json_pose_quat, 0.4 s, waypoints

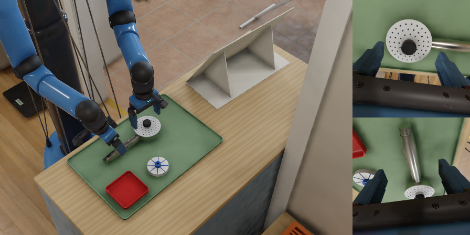R 448 -124 84, 1 31 -95, -100 1 0, 94. L 447 25 96, 0 0 -100, -5 -100 0, 94. Base. Camera 1335 -650 1379, -48 45 -76, 69 72 -1
{"right": {"position": [0.448, -0.124, 0.084], "rotation": [0.113, -0.697, 0.700, 0.109], "gripper": 0.094}, "left": {"position": [0.447, 0.025, 0.096], "rotation": [0.000, 1.000, -0.024, -0.002], "gripper": 0.094}, "base": [0.000, 0.000, 0.000]}

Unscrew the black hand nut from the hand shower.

{"right": {"position": [0.448, -0.120, 0.049], "rotation": [0.112, -0.700, 0.697, 0.110], "gripper": 0.054}, "left": {"position": [0.446, 0.029, 0.071], "rotation": [0.000, 0.995, -0.096, -0.003], "gripper": 0.054}}
